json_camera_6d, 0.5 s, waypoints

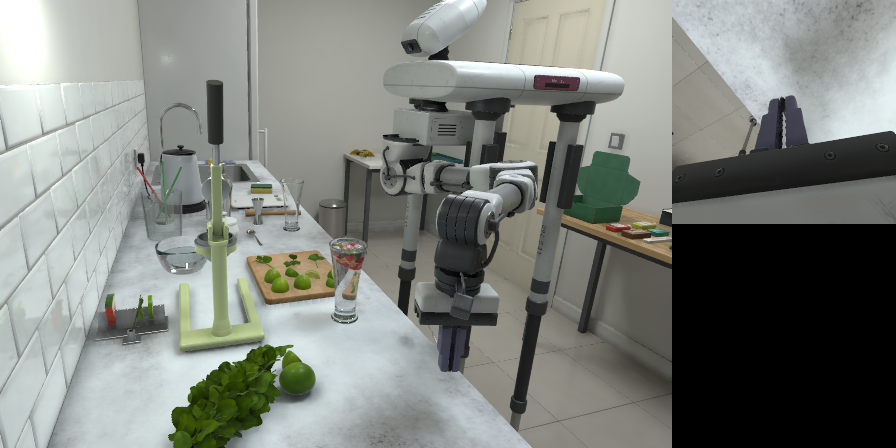R 172 209 679, -3 96 27, -100 -2 -3, 6. Base. Camera 1376, 4 -95 -30
{"arm": {"position": [0.172, 0.209, 0.679], "rotation": [0.028, 0.272, -0.962, -0.999, -0.023, -0.035], "gripper": 0.006}, "base": [0.000, 0.000, 0.000]}

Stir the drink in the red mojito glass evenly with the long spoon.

{"arm": {"position": [0.177, 0.153, 0.658], "rotation": [-0.521, 0.141, -0.842, -0.850, -0.175, 0.497], "gripper": 0.000}, "base": [0.000, 0.000, 0.000]}
